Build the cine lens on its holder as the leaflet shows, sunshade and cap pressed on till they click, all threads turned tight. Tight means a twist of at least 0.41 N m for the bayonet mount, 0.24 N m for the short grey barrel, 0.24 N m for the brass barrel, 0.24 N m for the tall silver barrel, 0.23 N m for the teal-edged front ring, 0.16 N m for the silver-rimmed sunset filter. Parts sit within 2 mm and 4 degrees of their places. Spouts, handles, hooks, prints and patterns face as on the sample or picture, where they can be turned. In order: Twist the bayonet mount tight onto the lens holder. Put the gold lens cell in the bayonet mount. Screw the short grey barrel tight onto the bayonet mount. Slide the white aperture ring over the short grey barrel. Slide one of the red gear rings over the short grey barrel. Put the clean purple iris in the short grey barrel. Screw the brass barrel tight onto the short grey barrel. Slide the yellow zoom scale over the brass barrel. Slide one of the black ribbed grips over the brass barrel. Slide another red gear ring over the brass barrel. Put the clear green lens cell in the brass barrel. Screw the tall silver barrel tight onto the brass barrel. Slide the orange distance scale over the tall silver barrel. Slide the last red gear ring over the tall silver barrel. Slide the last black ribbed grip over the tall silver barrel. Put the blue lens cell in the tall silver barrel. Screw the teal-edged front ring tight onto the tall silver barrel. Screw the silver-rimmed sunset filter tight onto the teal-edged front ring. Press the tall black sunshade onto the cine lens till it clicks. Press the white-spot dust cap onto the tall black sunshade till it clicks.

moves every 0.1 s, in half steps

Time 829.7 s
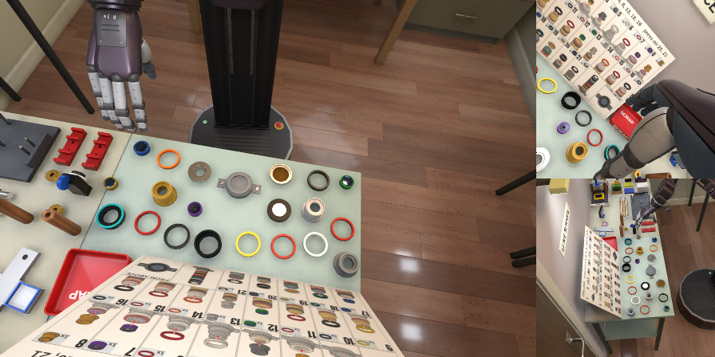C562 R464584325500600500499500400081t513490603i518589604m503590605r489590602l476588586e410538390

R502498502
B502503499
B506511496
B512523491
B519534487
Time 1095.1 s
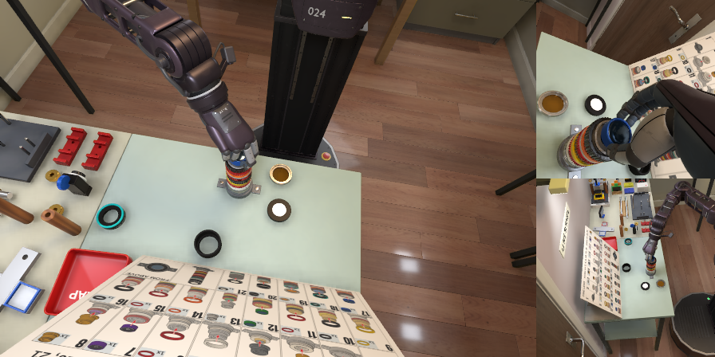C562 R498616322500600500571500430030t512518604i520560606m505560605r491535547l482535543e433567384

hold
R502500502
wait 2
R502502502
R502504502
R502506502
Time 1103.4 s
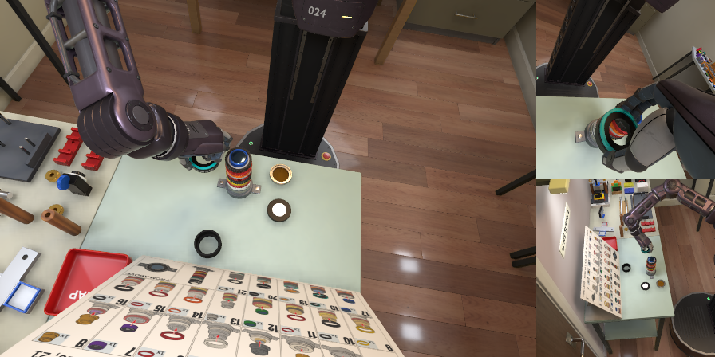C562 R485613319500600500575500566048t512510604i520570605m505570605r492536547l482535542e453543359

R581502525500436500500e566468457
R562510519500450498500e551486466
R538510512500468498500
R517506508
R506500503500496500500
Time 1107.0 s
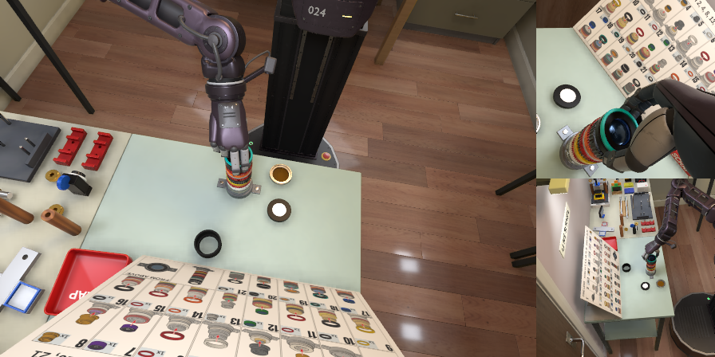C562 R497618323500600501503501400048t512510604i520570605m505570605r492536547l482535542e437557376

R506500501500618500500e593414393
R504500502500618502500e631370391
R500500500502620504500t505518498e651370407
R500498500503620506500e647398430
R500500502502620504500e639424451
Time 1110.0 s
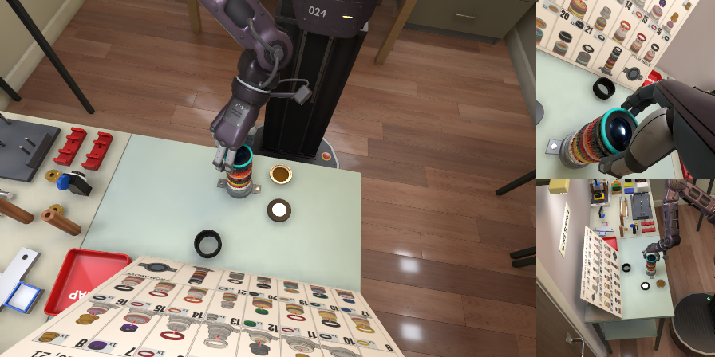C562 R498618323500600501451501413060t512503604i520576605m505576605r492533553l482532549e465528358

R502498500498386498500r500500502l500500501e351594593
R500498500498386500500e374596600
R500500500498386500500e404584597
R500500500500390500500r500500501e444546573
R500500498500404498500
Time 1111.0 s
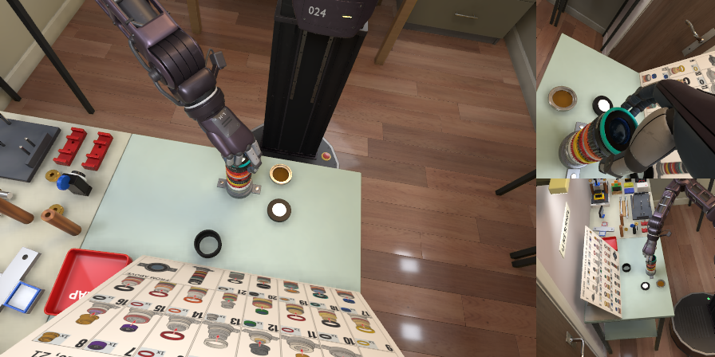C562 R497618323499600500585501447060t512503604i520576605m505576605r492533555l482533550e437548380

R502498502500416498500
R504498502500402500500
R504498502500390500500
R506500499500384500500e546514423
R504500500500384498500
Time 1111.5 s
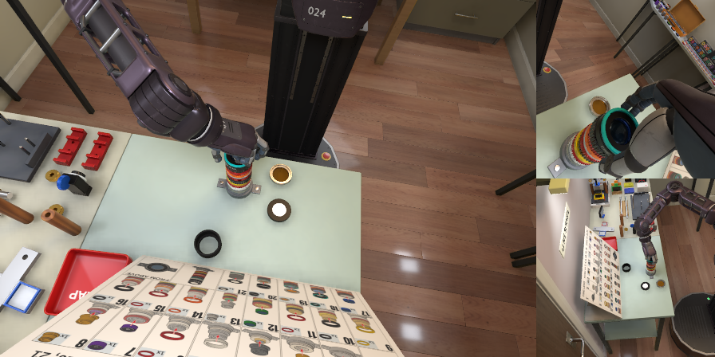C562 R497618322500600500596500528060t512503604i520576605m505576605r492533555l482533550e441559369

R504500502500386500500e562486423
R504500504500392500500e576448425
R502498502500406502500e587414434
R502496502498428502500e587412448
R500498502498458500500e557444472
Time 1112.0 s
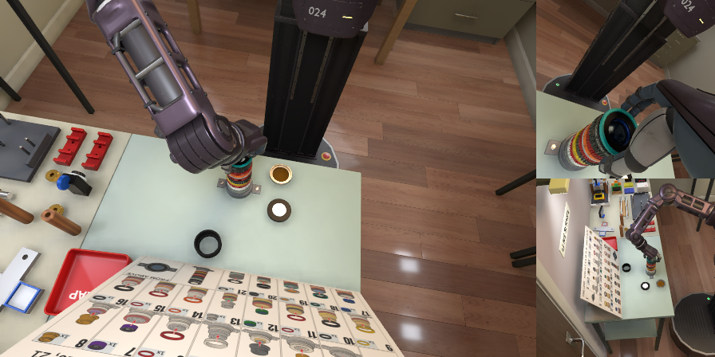C562 R498618323500600500549500587060t512503604i520576605m505576605r492533555l482533550e459547353

hold
hold
hold
R502498502500500502500
hold
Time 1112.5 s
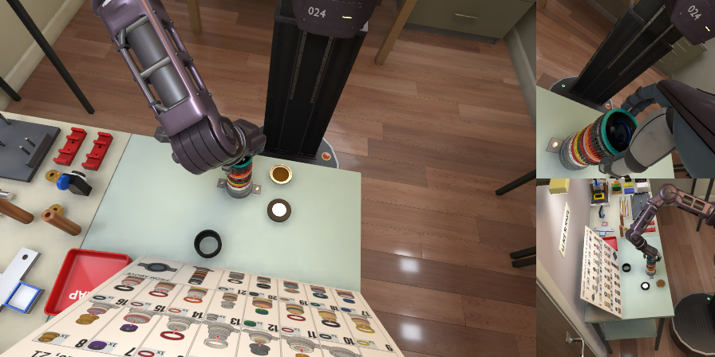C562 R497618323500600500546500589060t512503604i520576605m505576605r492533555l482533550e462544351

Rt500505500i500494500m500495500
R504500502500502500500
R504500504500504500500t500505500i500495500m500495500
Rt500504500i500495500m500495500
Rt500499500i499500500m500495500
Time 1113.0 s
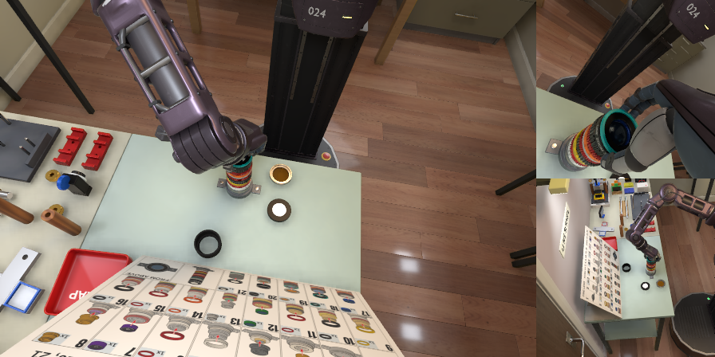C562 R498618323500600500548500588051t512506605i520570605m505569605r492533555l482533550e462543351

Ri500501500m500498500
Rt501508500i500497500m500498500
Rt501516499i500492500m500495499r500500498l500500498
R502498500500506500500t501521498i499490499m500492498
R502498502500528500500t501519498r500500497l501500498e471516515
R502500502500556500500t501520497i499490499m500490498l501501498e447528532
R502500502500586500500r500500498e425540552
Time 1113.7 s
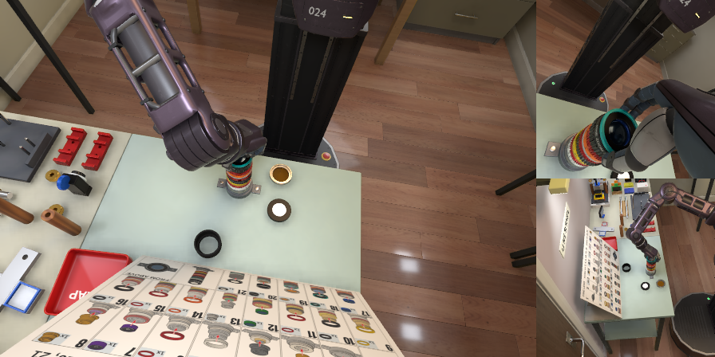C562 R498618323500600500562500578048t512508605i520569605m505569605r492533552l483533547e457546354

R502498500500604500500t502519497r500500498l500500498e415546572
R502498500500614500500e415550584
R500498500498618500500r500500498l500500498
R500498500500618500500
R502498500500616500500t503519498r500500498l500501498e457500571
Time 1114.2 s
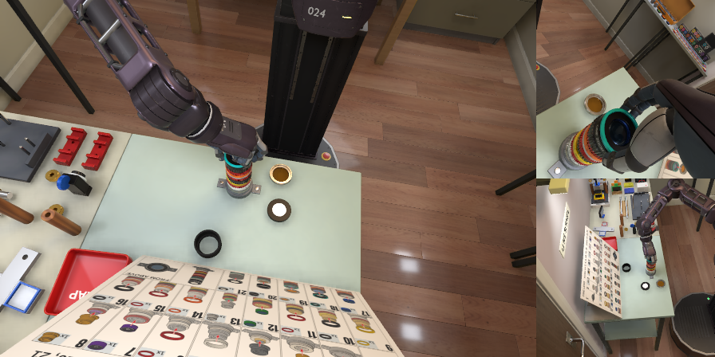C562 R498618322499600500600501498048t512509604i520569605m506569605r492533550l482533545e440553372

R502498500500600500500
R500498500498588500500
R500500502500578500500r499501499l500501499e493480525
R502500502502578500500e488508521
R502500502502580500500e489536513
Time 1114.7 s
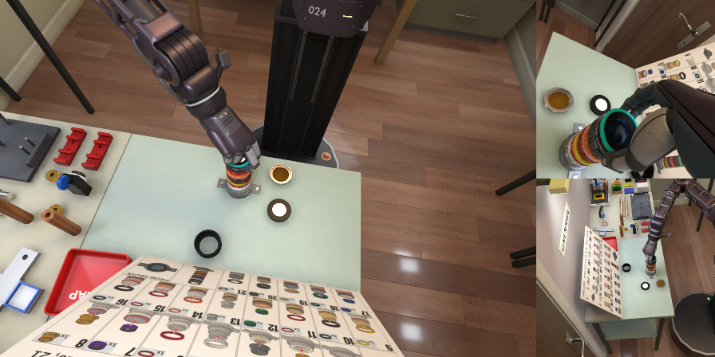C562 R498618323500600501573501431048t512509605i520569605m506569605r492534548l482535543e436551381

R500500500500586500500e490546505
R500498500498598500500r500501499
R500498500498612502500
R500498500500618502500e538500427
R502500500500618500500e560460407
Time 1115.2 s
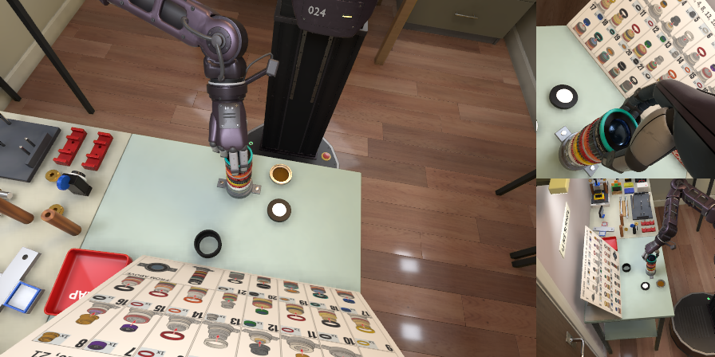C562 R497618323500600501499501400048t512509605i520569605m506569605r492535547l482535543e438558375

R504500502500616500500e601398392
R502498502500618504500e633360395
R498498502503620506500e651370411
R498498502503620506500t505519498i498489499r500501500e648400436
R498498504502618504500e640422457
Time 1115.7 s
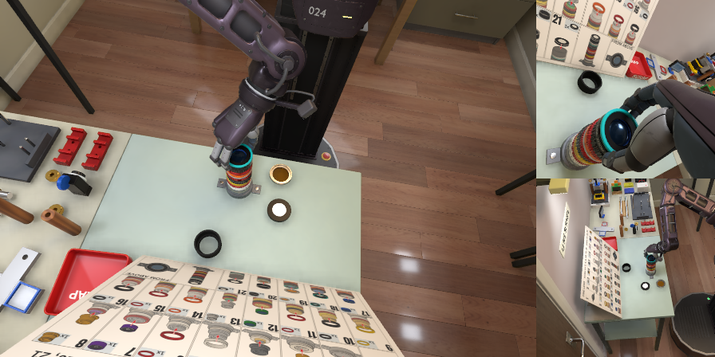C562 R497618323501600500417501444048t512509605i520569605m505569605r492535547l482535543e466533353

R498498504500614502500e626442470
R502496502500598502500
R502498500500574502500t501520497i499490499m499492498e538502484
R502498502500542500500
R500498502500516500500
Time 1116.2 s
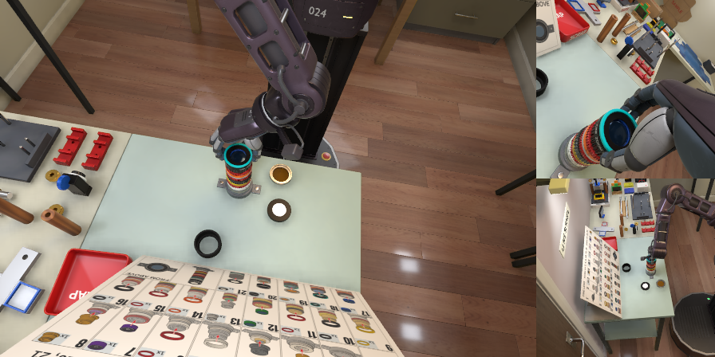C562 R497618323500600500401500512048t513508605i520569605m505568605r492536547l482535543e484527348

hold
hold
R502498502500498502500t500518498i500491499m501493499
R502498502500496500500t500508500i500496500m500497500
Rt500499500i500501500m500501500
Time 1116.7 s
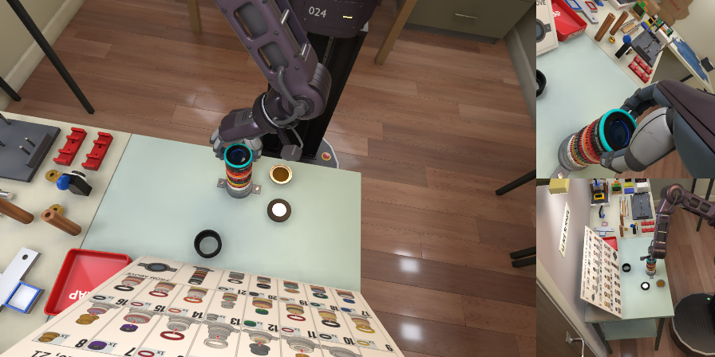C562 R497618323500600500401500512049t514507605i520569605m505568606r492536547l482535543e484527348

R500498502500494500500t500497500i500503500m499502500
R502498502500474502500t500496500i500505500m500504500
R502498500500446500500t499495500i500506500m500507500r500499502l500499502
R502498500500416500500t499497500i500504500m501505500r500498505l500498505
R500498500500398500500t499499500r500500504l500499503e471476527
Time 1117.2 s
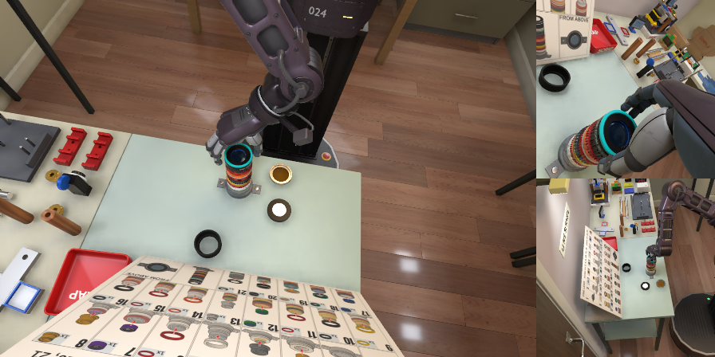C562 R497618323500600500404500472061t513502605i520575605m505575605r492534550l482533546e482525350

R500500502500388500500t500501500r500500503e439494533
R504500502500384500500t500501500r500500502l500500501e394524542
R504500502500382498500e353562558
R502500498498384498500r500500502e343584575
R502498498498386498500l500500501e353596592
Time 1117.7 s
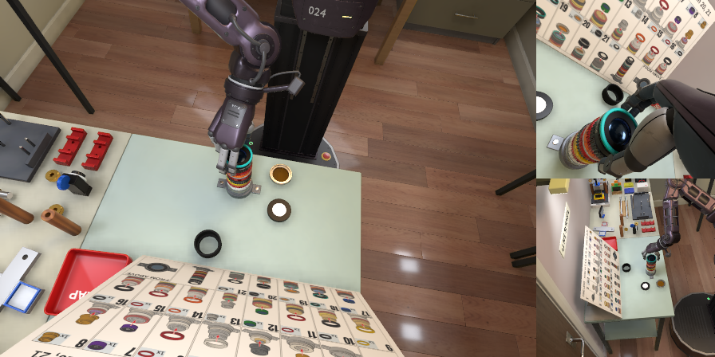C562 R497618323500600501468501405060t513502605i520575605m505575605r492534553l482533547e457532362

R502498498498384500500r500500502l500500501e376598600
R502498500498386500500l500500501e408584595
R500500500500388500500l501500502e444548573
R502500498500402498500
R504498496498418498500
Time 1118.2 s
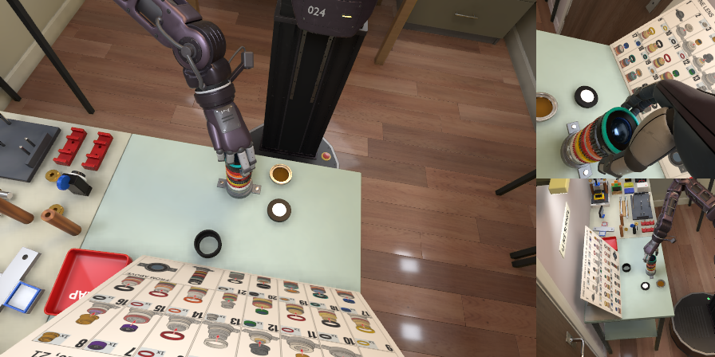C562 R497619323499600501554501416060t513502605i520575605m505575605r492534555l482533550e438547379

R504496496498428498500e500492504
R502498498498430500500e490532503
R502500500500426500500e484564500
R502500502500420500500e491570489
R504498502500410500500
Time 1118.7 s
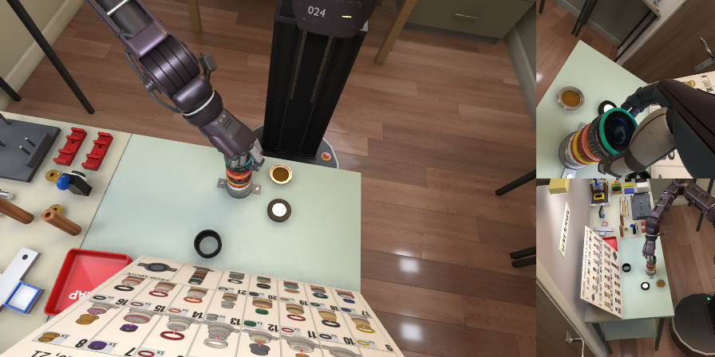C562 R497618322499600500592501462060t513502605i520575605m505575605r492534555l482533550e436553379

R504498502500396498500
R504498502500386498500
R504500502500384498500e545510429
R504500504500384500500e558490421
R504500504500384502500e572462420
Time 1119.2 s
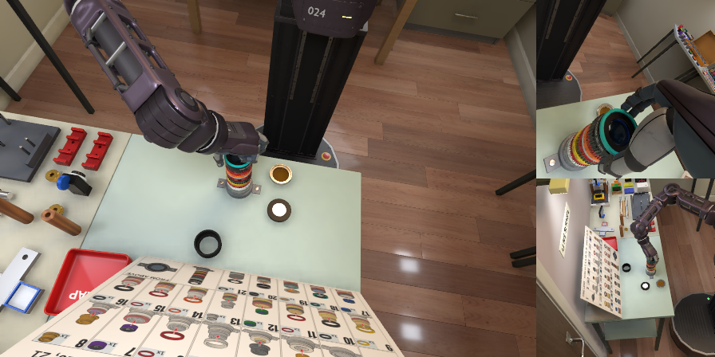C562 R498618323501600500585499552060t513502605i520575605m505575605r492534555l482533550e445559364

R504500504500394502500e583432427
R502498502500410500500e592410438
R500496502498440500500e574424460
R498498502498472500500
hold
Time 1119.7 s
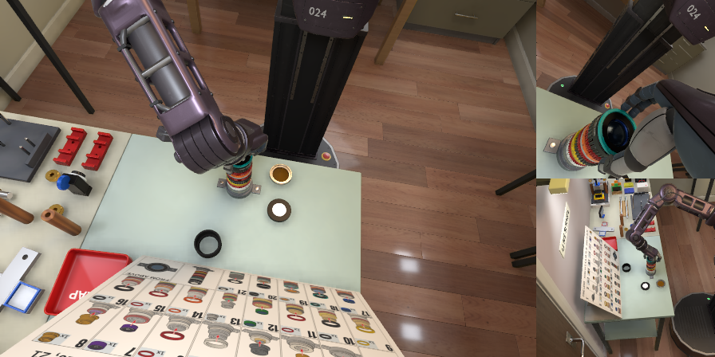C562 R498618323501600500546500589060t513502605i520575605m505575605r492534555l482533550e462544352

hold
R502500502500500502500
hold
R504498502t500504500i500496500m500495500
R502498502500502500500
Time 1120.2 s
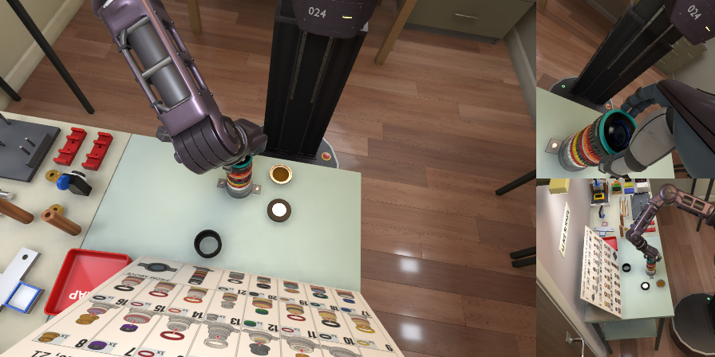C562 R498618323500600500546500589056t513504605i520574605m505573605r492534555l482533550e462544351

Ri500496500m500495500
R502500502500502500500t500504500i500496500m500495500
Ri500496500m500495500
Rt500499500i500495500m500500499
Rt500501500i500499500m500499500
Rt500509500i500497500m500496499r500500499l500500499
R502498500500506500500t501517499i499494500m500492499r500500497l500500498
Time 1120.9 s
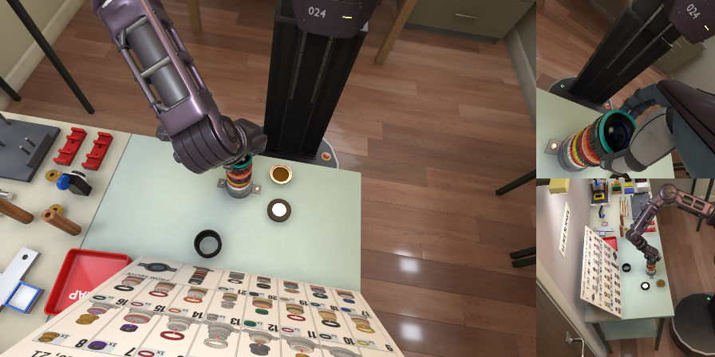C562 R498618323500600500548500588050t513507605i520569606m505569605r492534555l482533549e462544352

R502498500500530500500t501520498i499492499m500491498e475510515
R502498500500556500500t501518498m500491498l500500498e451522531
R502500502498586500500t501518498i499490499m500489498r500500498l501500498e425540552
R502500502498604500500r500500498e413550572
R502498500500616500500r500500498l500500498e413550586
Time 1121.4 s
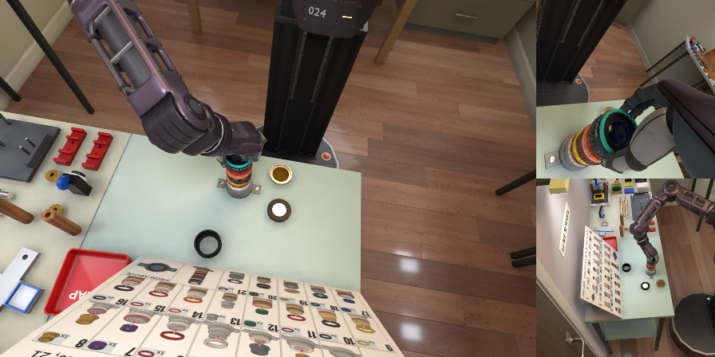C562 R498618323500600500589500545048t512508605i520569605m506568605r492534551l483533546e449550361

R500498500500618500500
R500498500500618500500r500500498l500500498
R500498500500614500500e459490571
R500500500500598500500
R500500500498584500500t503518498r500501498l500501499
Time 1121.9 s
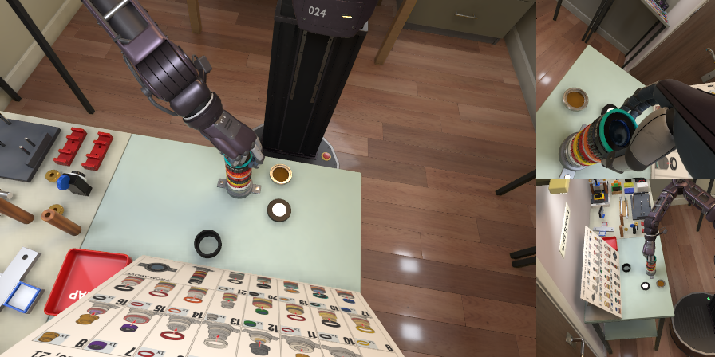C562 R498618322500600500591500458048t512508605i520569605m506568605r492534549l482533544e437552377

R500500500498574500500
R502500502500572500500e496482517
R502500504502572500500e491518513
R500500502502574500500r499501499l500501499e485548512
R500500500500586502500e490554497
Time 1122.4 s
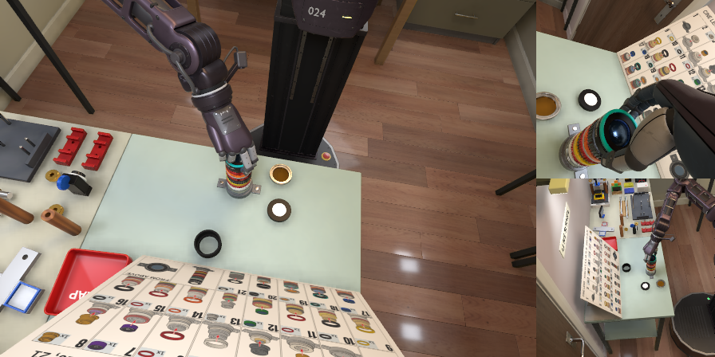C562 R498618322500600501551501414048t513508605i520569605m506568605r492535547l482535543e436551381

R500498502500602502500
R500498502498616500500e528512443
R500500502498620500500e547480418
R502500502500618502500e578438399
R502500502502618502500e615392393
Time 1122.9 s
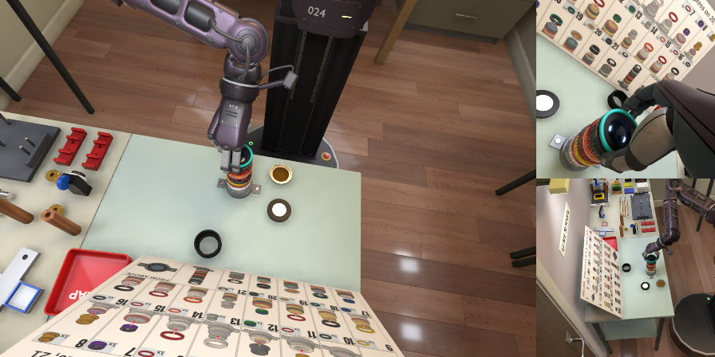C562 R497618323502600500462501407048t513508605i520569606m506568605r491536547l482535543e443552367

R500498502502620504500e640372404
R500498504502620504500e649386425
R500498504502620504500e647412446
R500498504502620504500e641428463
R500496504500606504500e606458474
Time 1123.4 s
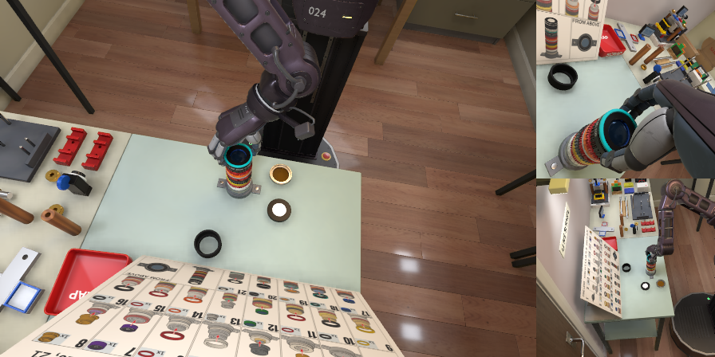C562 R497618323501600500402501480048t514508605i520569606m506568605r491536547l482535543e476528351

R502496502500588502500
R502498502500556500500
R500498502500528500500
hold
hold
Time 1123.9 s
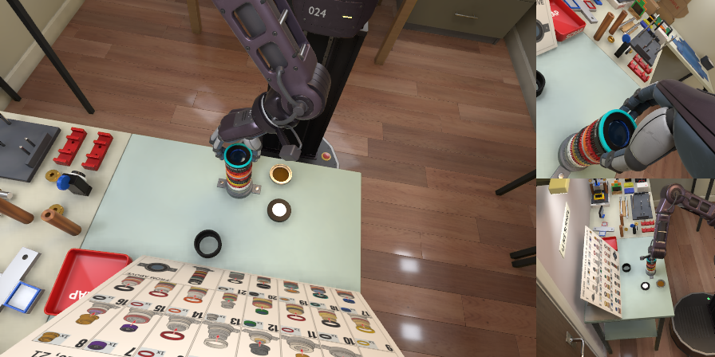C562 R497618323500600500401500514048t513508605i520568606m506568605r491536547l482535543e483527348

R502498502500498500500t502517498i499492499m499491498
R502498502500496500500t501508500i500496500m500496500
Rt500499500i500501500m500501500
R502498502500494500500t500497500i500503500m500503500
R502498502500474500500t500496500i500505500m500505500
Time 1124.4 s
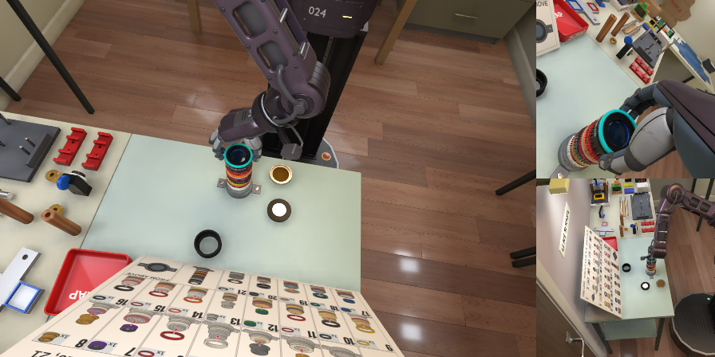C562 R497618323500600500400500509053t514505605i520570606m505570606r491536547l482535543e483527348

R502498500500450500500t499495500i500506500m500507500r500499502l500499501e497484512
R500498500500422500500t499498500r500499505l500498505
R502498500500402502500r500499504l500499503
R502500502500392500500l501498503e439496529
R502500502500388500500r500500502l501499503e401522537
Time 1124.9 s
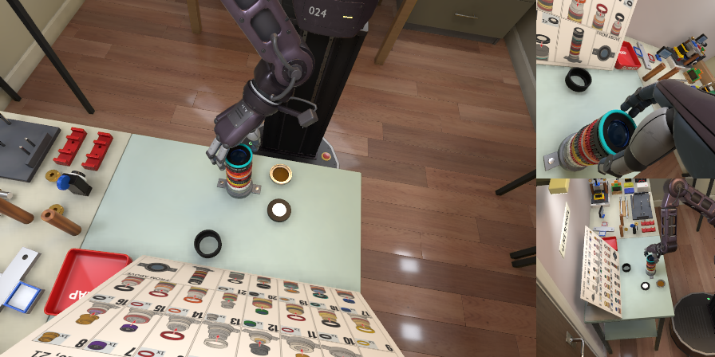C562 R497618323500600501419500441061t513502605i520576606m505576606r491534551l482533547e478523353

R502500502500388498500e369550551
R502500500500390500500r500500502e356574566
R504498498498390500500t500501500r500500502l500500501e356590584
R502498498498390500500l500500501e370598597
R502498500498388498500r500500502e396592598
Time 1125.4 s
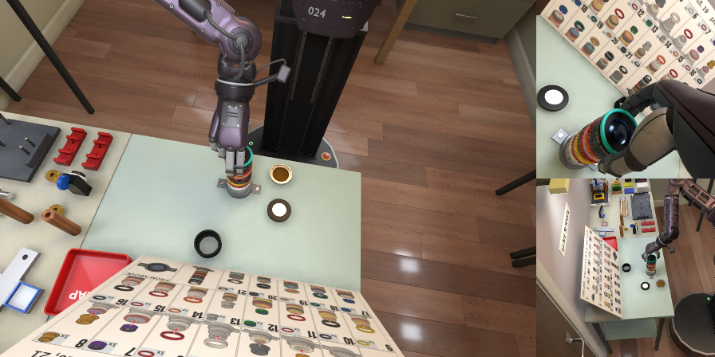C562 R497618323499600501498501400060t513503605i520576606m505576606r491534554l482532549e446540369

R500498498498392498500e427570584
R502500498498404498500e456546559
R502498498500426498500e479528532
R504498498500456500500
hold
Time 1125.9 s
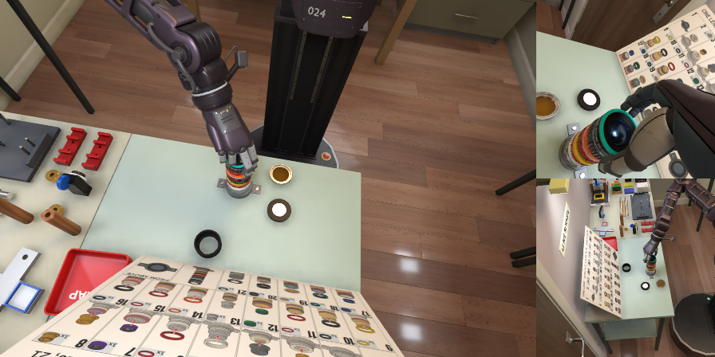C562 R497618322500600500557500418060t513503605i520576606m505576606r491534555l482532550e436550381

hold
R502500500500500500500
hold
hold
R502500502500502500500t500503500i500496500m500495500e494512505
Re493514507
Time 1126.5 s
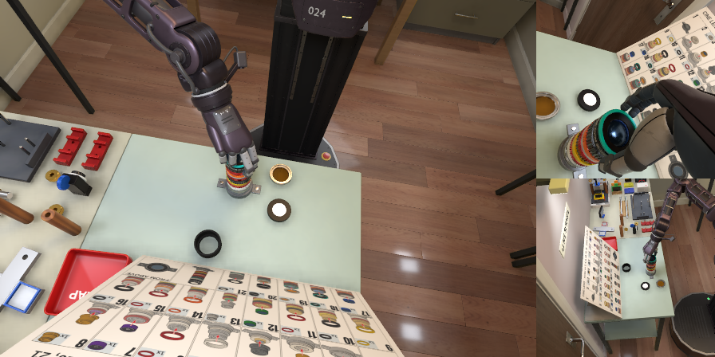C562 R497618322500600500557500418059t513504605i520575606m505575606r491534555l482532550e436551381

R502500502500502500500t500503500m500495500
R502500500500502500500t500503500i500496500m500495500
Rt500503500i500496500m500495500
Rt499500500i500496500m500495500
Rt500498500i500499500m500500499
R500500502500504500500t500504500i499499500m500498499
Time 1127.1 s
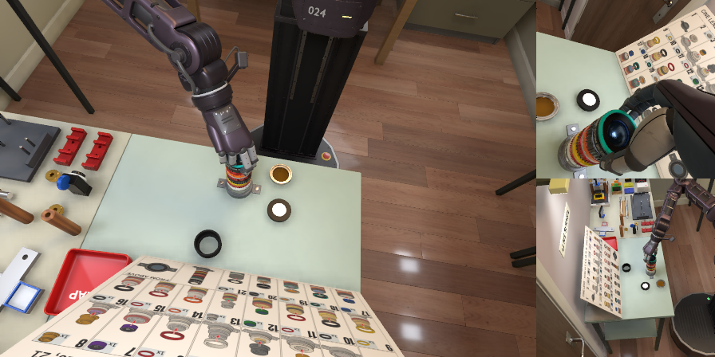C562 R498618322500600500556500417051t513505605i520569606m505568606r491534555l482532550e435552381

R500500502500524500500t501510500i499497500m500496499r500500498l501501498e496516502
R500500502500550500500t500511499i499495499m500494499
R500498502500578502500i499494499m500493499r500500498
R502498502500598502500r500500498l500500498e521504451
R502498502500610500500r500500498e542488427
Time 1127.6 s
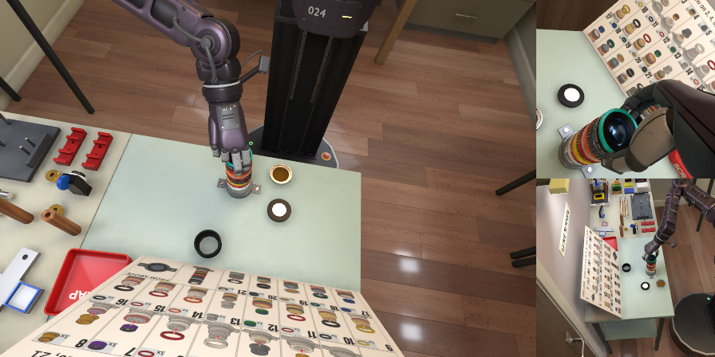C562 R497618323499600501514501401049t512508604i520569605m506569605r492534553l482533547e437555377

R502498502498612500500r500500498l500500498e563456411
R502500502500610500500e592416403
R502498502500612502500t502509500i500495500r500500498l500501498e624388404
R500498504500612502500e638386421
R500498504500610502500e640404440
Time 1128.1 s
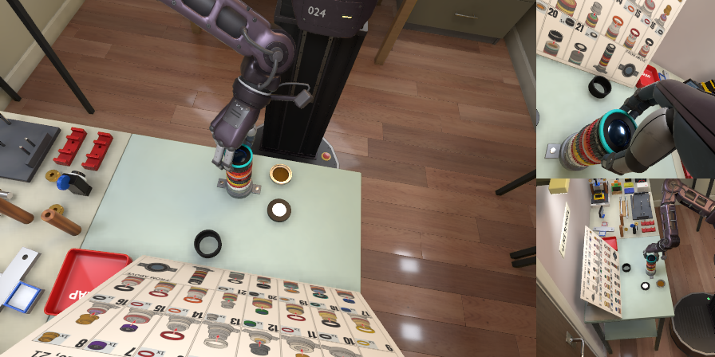C562 R497618323501600500430500429049t512507604i520569605m506568605r492534550l482534545e460537356

R500498504500596502500r500501498l500501498e623426462
R500498504500578502500e598446477
R500498504500546500500t505510500r500501498
R502496502500520500500
Rt507510500i498495500m499494499r500501499
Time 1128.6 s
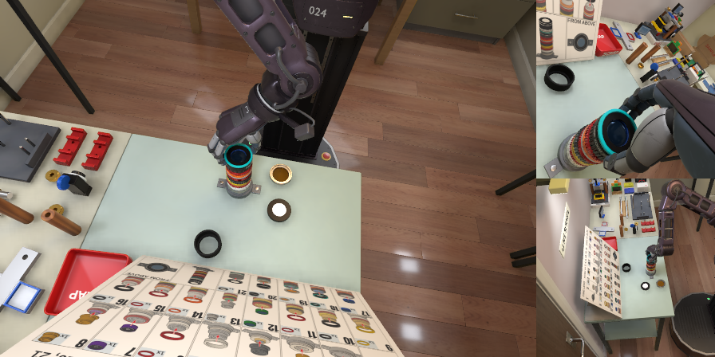C562 R497618323500600500403500474048t509507604i521568605m506568605r492535548l482535543e479526350

hold
Rt508510500
hold
hold
R504498500
Rt508510500
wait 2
R504498500500504500500t507517499i499492499m499491498e506496501
Rt507523497i499489499m499488497
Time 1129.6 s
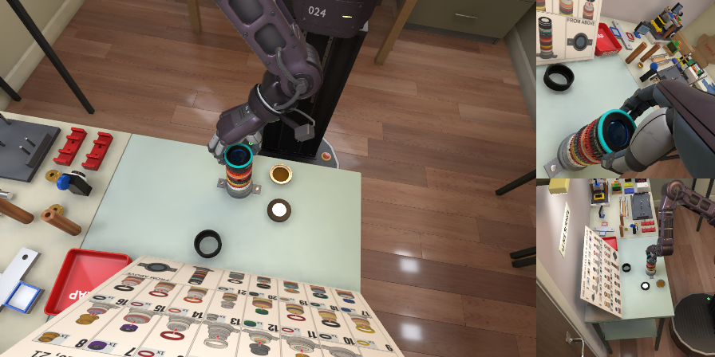C562 R497618323500600500403500475048t512507605i520568606m505568605r492536547l482535543e479526350

R502498500500504500500t507524496i499488498
R502498500500508500500t508525496i498487498m500486497
R502498500500530500500m500486496e519496494
R504498502500550500500e533494490
R504498502500544500500
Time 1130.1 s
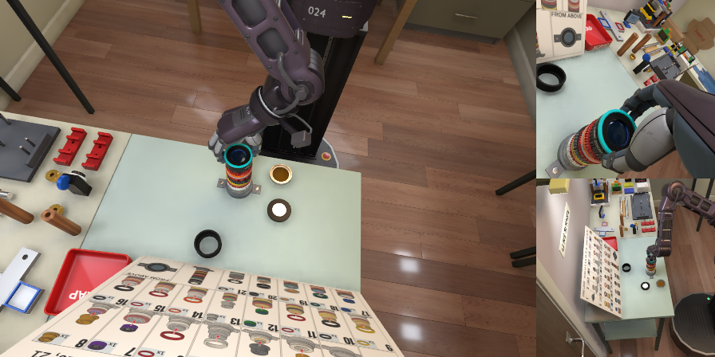C562 R497618323500600500400500491047t511508605i520568605m505567605r492536547l482535543e483525349

hold
hold
R502498502500504502500
hold
Rt511525495
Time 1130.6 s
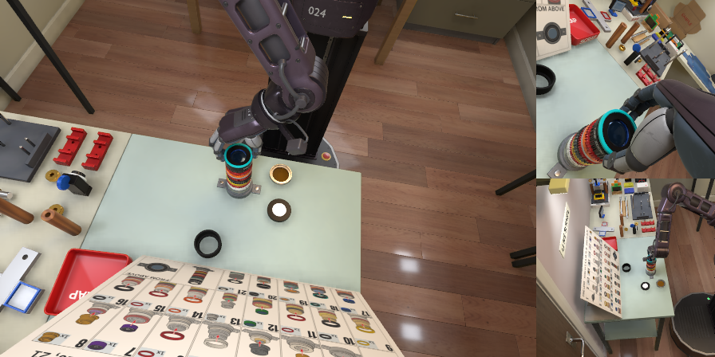C562 R497618323500600501400500500047t510508605i520568605m505567605r492536547l482535543e484526349

Rt506513499i499494499m500493498
R502496500t499500500i500499500m500499500
R502494500t500498500i500502500m500502500
R502492500t501496500i500504500m500504500
R502486502t502493500i500509500m500509500r500500501l500500501
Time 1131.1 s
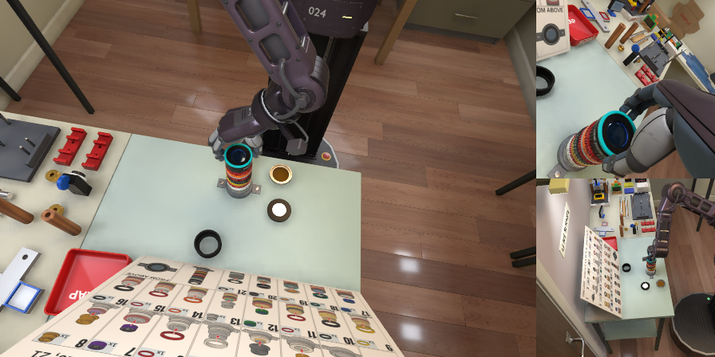C562 R497617323500600500400500501054t510504604i520571605m505571605r492536547l482535543e484525349

R502480502t503494500m500508500r500499504l501498502
R509476505500492500500t502498500i500505500m500505500r500499503l500499503
R519472506500474500500r500498505l501498504
R533476510500454500500r500500503l500499505e512470517
R552484516500436500500r500501503
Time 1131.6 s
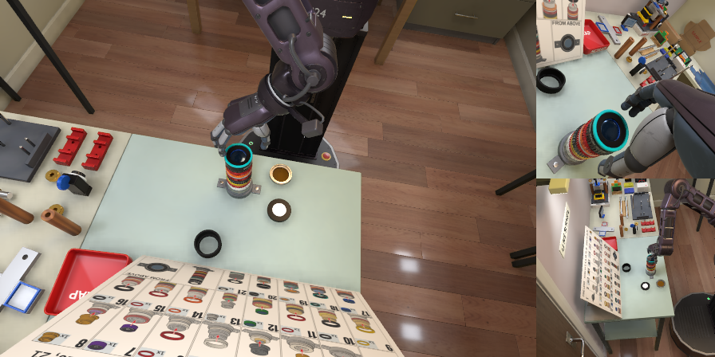C562 R501612324500600500402500481064t512501605i520577606m505577606r492534553l482533548e484521352

R565494521500426500500t500501500r500500502
R571498522500422500500r500499502
R565506521500420500500e508502497
R560516520500420500500e493518489
R552530516500422498500e484532480
